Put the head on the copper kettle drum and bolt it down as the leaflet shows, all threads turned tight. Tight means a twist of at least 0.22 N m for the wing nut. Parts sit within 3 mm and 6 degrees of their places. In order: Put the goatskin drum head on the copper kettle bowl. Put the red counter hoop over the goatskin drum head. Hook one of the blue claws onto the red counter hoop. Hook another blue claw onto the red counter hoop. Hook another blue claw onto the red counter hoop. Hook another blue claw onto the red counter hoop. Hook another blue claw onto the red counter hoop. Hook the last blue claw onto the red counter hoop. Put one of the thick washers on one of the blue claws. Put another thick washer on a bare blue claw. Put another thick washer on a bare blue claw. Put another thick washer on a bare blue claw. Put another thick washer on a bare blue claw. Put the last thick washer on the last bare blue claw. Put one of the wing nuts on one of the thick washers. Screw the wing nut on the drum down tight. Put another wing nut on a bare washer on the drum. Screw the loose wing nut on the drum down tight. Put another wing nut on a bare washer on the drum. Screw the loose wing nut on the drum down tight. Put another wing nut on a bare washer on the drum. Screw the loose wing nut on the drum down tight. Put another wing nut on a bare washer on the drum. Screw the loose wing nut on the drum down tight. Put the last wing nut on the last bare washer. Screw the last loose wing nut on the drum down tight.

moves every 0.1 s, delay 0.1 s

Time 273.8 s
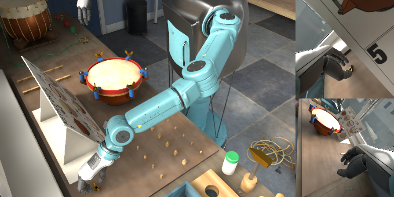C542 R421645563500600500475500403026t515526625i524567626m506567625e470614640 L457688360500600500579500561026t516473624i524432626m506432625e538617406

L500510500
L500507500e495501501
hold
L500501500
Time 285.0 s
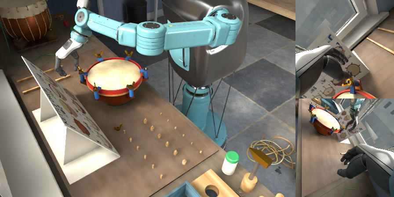C542 R421645563500600500475500403026t515526625i524567626m506567625e469614640 L419655470500600500581500559032t515474624i524428626m507427626e501605444

L514501505t502505501
L514501500t500506501
L513500495500501500500t499506501
L511500491t497506501
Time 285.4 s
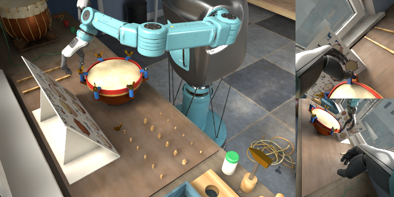C542 R421645563500600500475500403026t515526625i524567626m506567625e470614640 L424655472500600500581500558034t519476624i524428626m507427626e503605441

L508500488t496505500
L504500487500501500500
L500500486t495502500
L495500486500501499500t495500500
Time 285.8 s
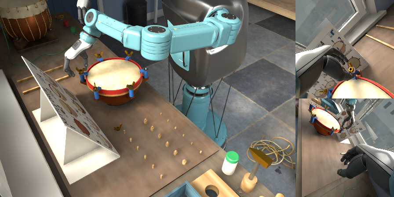C542 R421645563500600500475500403026t515526625i524567626m506567625e470614640 L428655468500600500582500557040t518482625i524428626m507427626e506605436

L491501487t495498500
L488501491500501500500t496496499
L487500496t497494499e496498507
L486499500t499493499
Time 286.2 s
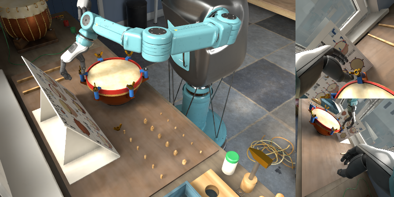C542 R421645563500600500475500403026t515526625i524567626m506567625e470614640 L425655463501600500583499556043t513485625i524428626m507427626e506606435

L486499505500501501500t501493499
L488500509t503493499
L491500512500501500500
L496500514t505495500
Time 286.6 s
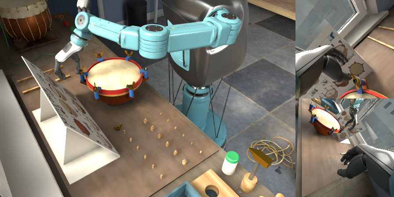C542 R421645563500600500475500403026t515526625i524567626m506567625e469614640 L419655465500600500583500555038t511480624i524428626m507427626e503605440

L500501515500501500500t505497500
L504501514t505499501
L508501513500501500500t505502501
L511501510t505504501
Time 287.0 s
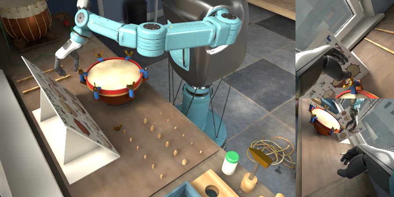C542 R421645563500600500475500403026t515526625i524567626m506567625e469614640 L419655470500600500584500554032t513474623i524428626m507427626e502606443

L514501506t504506501
L514501501500501500500t502507501
L514501496t500507501
L512500492t498506501
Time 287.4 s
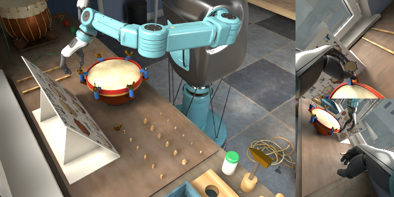C542 R421645563500600500475500403026t515526625i524567626m506567625e470614640 L424655473500600500585500553034t519476624i524428626m507427626e503605440

L509500489t496505500e508496488
L504500486500501500500t496504500
L500500486t495503500
L496500486t494501500
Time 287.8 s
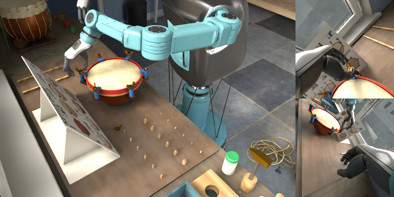C542 R421645563500600500475500403026t515526625i524567626m506567625e470614640 L427655469500600500585500552039t519481625i524428626m507427626e506604435

L492500487500501500500
L489500490t495497499
L487500494500501500500t496495499
L486500500t498493499
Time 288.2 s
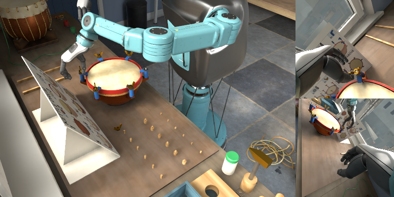C542 R421645563500600500475500403026t515526625i524567626m506567625e470614640 L425655464500600500586500551043t514485625i524428626m507427626e506605434

L486500504500501500500t500493499
L488500508t502493500
L490500512500501500500t504493500
L494500514
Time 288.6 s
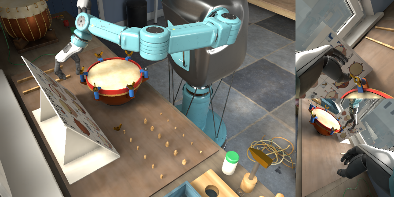C542 R421645563500600500475500403026t515526625i524567626m506567625e469614640 L419655465501600500586499550039t510481624i524428626m507427626e504606439

L499500515t505496500
L503500515500501501500t506498500
L507501513t506501500
L511501510500501500500
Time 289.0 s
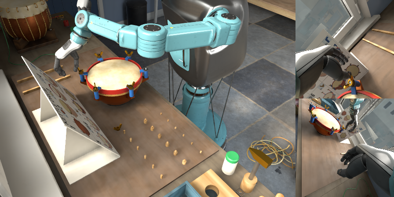C542 R421645563500600500475500403026t515526625i524567626m506567625e469614640 L418655470500600500587500549032t513474624i524428626m507427626e502606442

L514501506t504505501e504495493
L514500501t502507501
L514500497500501500500t501508501
L512501493t498507501
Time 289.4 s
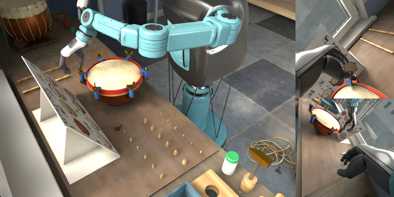C542 R421645563500600500475500403026t515526625i524567626m506567625e470614640 L423655473500600500588500548033t519475624i524428626m507427626e503605439

L509501489t497506501
L505500487500501499500t496505501
L500500486t495503500
L500499494t494501500
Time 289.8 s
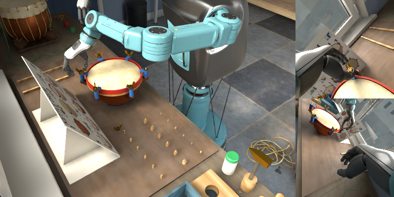C542 R421645563500600500475500403026t515526625i524567626m506567625e470614640 L427655469500600500588500547039t519481625i524428626m507427626e506605434

L506496507t494499499
L508495513t494497499
L505497509t498497500
L501499503t501498500
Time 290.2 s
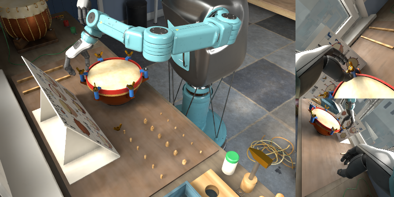C542 R421645563500600500475500403026t515526625i524567626m506567625e470614640 L429654470500600500588499547040t514482624i524428626m507427626e507604434

Lt502498500
hold
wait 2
Lt500490500i498508500m497509500
hold
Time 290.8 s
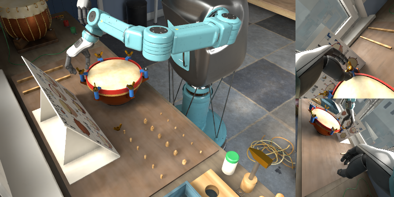C542 R421645563500600500475500403026t515526625i524567626m506567625e470614640 L429654471501600500588499547037t515479624i524428626m507427626e507604434

Li498508500m498508500
hold
hold
hold
hold
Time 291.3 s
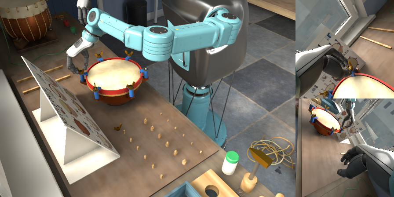C542 R421645563500600500475500403026t515526625i524567626m506567625e470614640 L429654471501600500588499547018t515470624i521437626m504436626e507604434

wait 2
L499501500500517500500
L498501500500533500500e513504481
L498501499500540500500i500500499
L498500500500540500500i500500499
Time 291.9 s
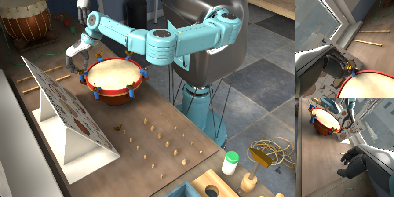C542 R421645563500600500475500403026t515526625i524567626m506567625e469614640 L429654471501600500598499518019t516470625i521436626m504436626e509605430

L499500500500540501500i500499499
L499500500501539501500t498498499i500500499
L499500500500533500500t497497499
L499500501500526500500t495497499i501503500e497506503
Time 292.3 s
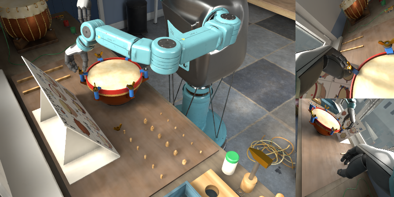C542 R421645563500600500475500403026t515526625i524567626m506567625e469614640 L428654471500600500593500463020t517471625i521435625m504436626e513610425

L499500501500523500500t493496498i502504500
L499500501500522500500
L499500501500522500500
L500500501500522501500
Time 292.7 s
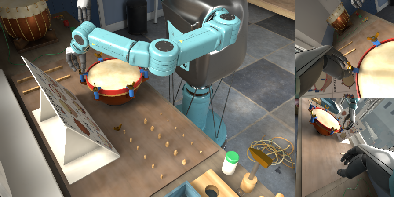C542 R421645563500600500475500403026t515526625i524567626m506567625e469614640 L428654471501600500576500435020t516471624i522436625m504436626e511613427

L500500501499523501500t498498500i499501500
L500500501499523500500t497496500i498501500
L500500501500522500500t494494501i498502500
L500500501500521500500t490492499i499503499
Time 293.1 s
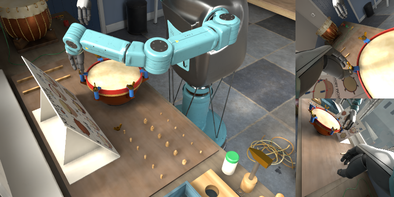C542 R421645563500600500475500403026t515526625i524567626m506567625e469614640 L428654472500600500552500415022t520472625i520435626m504436626e507615433

L500501501500514500500t485489498i502505499
L500501501t483489495i503507498
hold
hold
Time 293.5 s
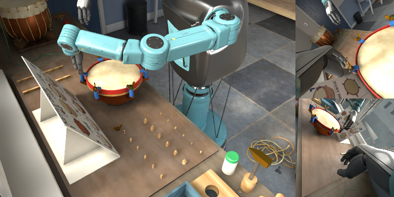C542 R421645563500600500475500403026t515526625i524567626m506567625e469614640 L428654472500600501539501408020t517470626i520435626m504436626e503615438

hold
L499501499499482500500t499499500i500501500e512497481
L499500499499463500500t500499500i500499500
L500494499500466501500t500501500m500499500
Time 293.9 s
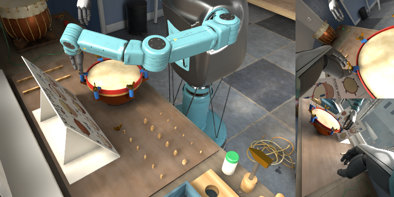C542 R421645563500600500475500403026t515526625i524567626m506567625e469614640 L428654472501600500555499416020t516471625i521436626m504436626e505614435

L501484500501483501500t501502500i499497500m500498500
L500477491500497500500t500506500i501495500m500495500
L499473477500503500500t499504500i502497500m501497500
L503480462500505500500t499502499i503499500m502498500
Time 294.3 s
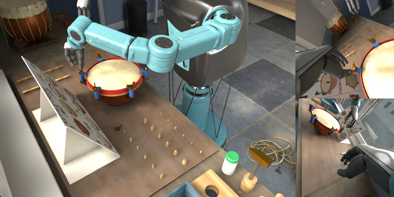C542 R421645563500600500475500403026t515526625i524567626m506567625e469614640 L428647469500600500572500430027t517474625i521432626m504433626e510610428

L510490449500507500500t499500499
L517500443500508500500
L521507443500510500500i501501500e515503484
L525513445500510500500
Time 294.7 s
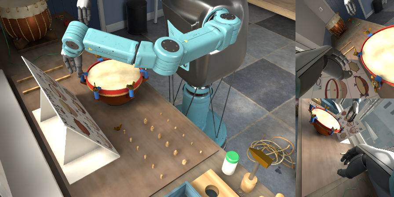C542 R421645563500600500475500403026t515526625i524567626m506567625e469614640 L432644448500600500564500423028t516475624i523432626m506432626e513610424

L528517448499511499500
L533523454499511499500
L537527461500511500500
L541533472500511500500
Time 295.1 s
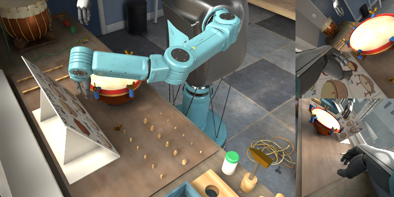C542 R421645563500600500475500403026t515526625i524567626m506567625e470614640 L444652426500600500551500414028t516475624i524432626m506432626e521613417

L542539483500511499500e534518480
L538542495500509499500
L532542504500508500500
L525538509500506500500
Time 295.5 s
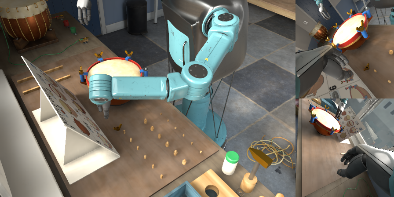C542 R421645563500600500475500403026t515526625i524567626m506567625e469614640 L461668420500600500538500408028t516475624i524432626m506432626e534621408

L519533511500504500500
L512527510500503500500
L507521508
L504513505500501499500
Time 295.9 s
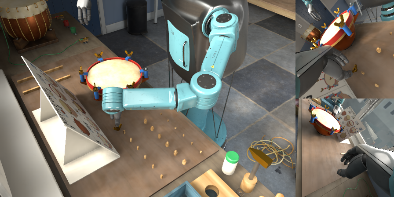C542 R421645563500600500475500403026t515526625i524567626m506567625e469614640 L468681424500600500532500405028t516475624i524432626m506432626e542629406

hold
L500501500
hold
hold
L500508500500498500500
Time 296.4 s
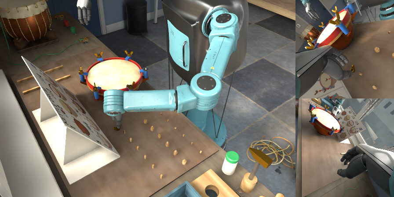C542 R421645563500600500475500403026t515526625i524567626m506567625e469614640 L469684425500600500532500405028t516475624i524432626m506432626e543630406

L500516500500497500500
L500518500
L499515500e499504502
L500511500e499501501
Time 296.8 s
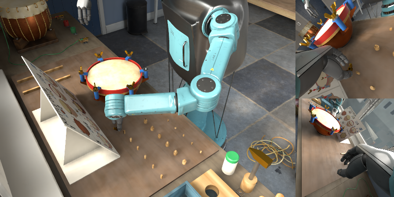C542 R421645563500600500475500403026t515526625i524567626m506567625e469614640 L469689425501600500534500406028t516475624i524432626m506432626e543632406

L500507500
hold
Lm501500500
hold
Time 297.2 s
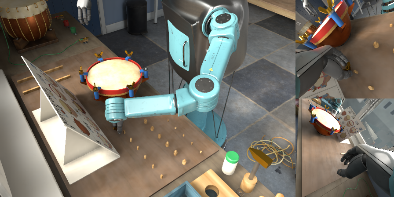C542 R421645563500600500475500403026t515526625i524567626m506567625e470614640 L469692425500600500534500406027t516475624i524433626m506432625e543633407

Li500499500
Lt499499500
Lt499495500i500505500m500505500
hold
Lt500495500i500506500m500506500
Lt500496500i500506500m500506500
Lt500496500i500507500m500506500
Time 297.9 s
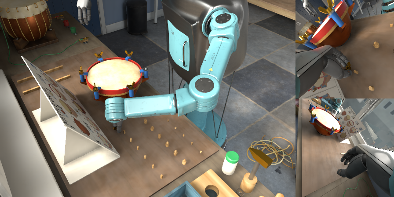C542 R421645563500600500475500403026t515526625i524567626m506567625e470614640 L469692425500600500534500406019t515470624i524436626m507437625e543633407

Lt500496500i500507500m500506500
Lt500496500
Lt500498499i499503499m500501499
Lt501494498i499503498m499502498
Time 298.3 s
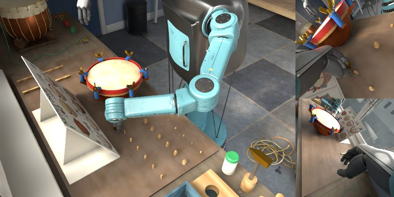C542 R421645563500600500475500403026t515526625i524567626m506567625e470614640 L468691425500600500534500406010t515467625i524442626m507443626e543633407

Lt501492497i499504498m499503498
hold
Li499505499m500504499
hold
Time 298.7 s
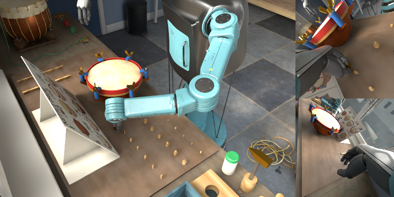C542 R421645563500600500475500403026t515526625i524567626m506567625e470614640 L469692425500600500534500406008t515466624i524443625m506444625e543633407

hold
hold
hold
hold
hold
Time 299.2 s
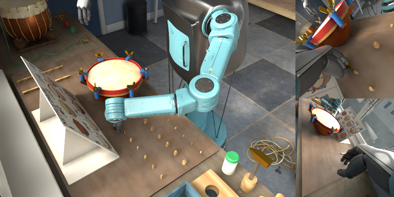C542 R421645563500600500475500403026t515526625i524567626m506567625e470614640 L469692425500600500534500406008t515467624i524443626m506444625e543633407

hold
hold
L501496500
L500486500
L499471500
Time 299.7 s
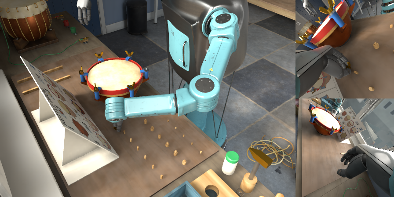C542 R421645563500600500475500403026t515526625i524567626m506567625e470614640 L469690425500600500534500406008t515466624i524443626m506444625e543633407

L499460501500499500500
L500451502500498500500
L501444504500498500500e504476494
L502440508500498500500e503474495
